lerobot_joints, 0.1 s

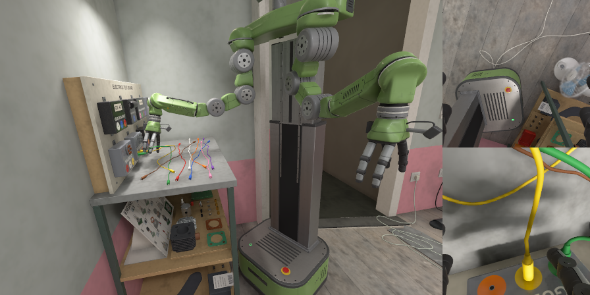R joints 30 -2 63 46 51 -113 -46, 563 -409 921, 32 10 -94, 52 81 27, 126, tips 18 -74 146, 18 76 146, -18 40 154, -18 -74 147. L joints 61 -40 84 71 114 155 -135, 242 473 953, 0 0 -100, 99 -14 0, 126, tips 18 74 147, 18 -74 147, -18 -74 147, -18 74 147. Torso joints 744. Base. Camera 875 601 1199, -58 -76 -28, -78 62 -7
{"right_j1.pos": 29.8, "right_j2.pos": -2.4, "right_j3.pos": 62.7, "right_j4.pos": 46.2, "right_j5.pos": 51.2, "right_j6.pos": -112.8, "right_j7.pos": -46.0, "right_grip.pos": 100, "right_thumb_x.pos": 18.5, "right_thumb_y.pos": -74.4, "right_thumb_z.pos": 146.2, "right_index_x.pos": 18.4, "right_index_y.pos": 76.4, "right_index_z.pos": 146.3, "right_middle_x.pos": -18.4, "right_middle_y.pos": 40.3, "right_middle_z.pos": 154.1, "right_ring_x.pos": -18.4, "right_ring_y.pos": -74.3, "right_ring_z.pos": 146.6, "left_j1.pos": 60.8, "left_j2.pos": -39.9, "left_j3.pos": 83.7, "left_j4.pos": 71.4, "left_j5.pos": 114.0, "left_j6.pos": 155.2, "left_j7.pos": -135.2, "left_grip.pos": 100, "left_thumb_x.pos": 18.4, "left_thumb_y.pos": 74.0, "left_thumb_z.pos": 146.6, "left_index_x.pos": 18.4, "left_index_y.pos": -74.0, "left_index_z.pos": 146.5, "left_middle_x.pos": -18.4, "left_middle_y.pos": -74.1, "left_middle_z.pos": 146.5, "left_ring_x.pos": -18.4, "left_ring_y.pos": 74.1, "left_ring_z.pos": 146.5, "t1.pos": 744.3, "forward.pos": 0.0, "left.pos": 0.0, "turn_left.pos": 0.0}

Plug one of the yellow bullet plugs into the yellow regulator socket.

{"right_j1.pos": 27.0, "right_j2.pos": -6.5, "right_j3.pos": 69.5, "right_j4.pos": 47.6, "right_j5.pos": 56.6, "right_j6.pos": -121.0, "right_j7.pos": -45.3, "right_grip.pos": 100, "right_thumb_x.pos": 18.5, "right_thumb_y.pos": -75.0, "right_thumb_z.pos": 145.6, "right_index_x.pos": 18.4, "right_index_y.pos": 93.6, "right_index_z.pos": 136.1, "right_middle_x.pos": -18.4, "right_middle_y.pos": 106.3, "right_middle_z.pos": 125.1, "right_ring_x.pos": -18.4, "right_ring_y.pos": -74.5, "right_ring_z.pos": 146.3, "left_j1.pos": 60.8, "left_j2.pos": -39.8, "left_j3.pos": 83.5, "left_j4.pos": 71.4, "left_j5.pos": 114.1, "left_j6.pos": 155.1, "left_j7.pos": -135.1, "left_grip.pos": 100, "left_thumb_x.pos": 18.4, "left_thumb_y.pos": 74.0, "left_thumb_z.pos": 146.6, "left_index_x.pos": 18.4, "left_index_y.pos": -74.1, "left_index_z.pos": 146.5, "left_middle_x.pos": -18.4, "left_middle_y.pos": -74.1, "left_middle_z.pos": 146.5, "left_ring_x.pos": -18.4, "left_ring_y.pos": 74.1, "left_ring_z.pos": 146.5, "t1.pos": 744.8, "forward.pos": 0.1, "left.pos": 0.7, "turn_left.pos": 0.3}
